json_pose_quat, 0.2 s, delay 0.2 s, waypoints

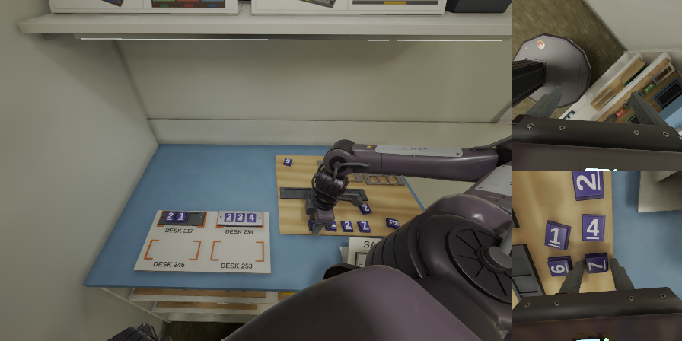R 293 -405 30, 0 0 -100, -80 60 0, 44. L 240 121 30, 7 10 -99, 99 7 7, 110. Base. Head -34 46. Camera 119 -48 642, 57 -39 -72, -57 -82 0
{"right": {"position": [0.293, -0.405, 0.030], "rotation": [0.001, -0.449, 0.893, 0.001], "gripper": 0.044}, "left": {"position": [0.240, 0.121, 0.030], "rotation": [0.009, -0.678, -0.733, -0.058], "gripper": 0.110}, "base": [0.000, 0.000, 0.000], "head": [-0.602, 0.804]}

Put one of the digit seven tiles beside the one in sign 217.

{"right": {"position": [0.293, -0.405, 0.026], "rotation": [-0.001, -0.451, 0.893, 0.001], "gripper": 0.004}, "left": {"rotation": [0.009, -0.675, -0.736, -0.060]}}
